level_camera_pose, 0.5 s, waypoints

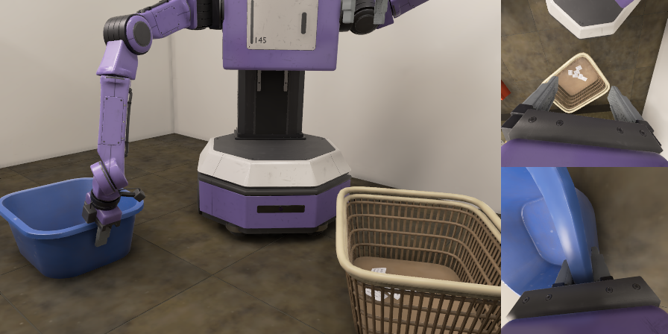R -388 514 1015, -32 90 29, 65 43 -63, 27. L 280 -34 1129, 0 100 0, 86 0 52, 94. Camera 610, 0 30 95, 100 -2 0
R403628504468590529565543437027 L570492532500600500586500552094

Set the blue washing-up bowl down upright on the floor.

R402630504469590530565543438071 L570491532500600500586500552094
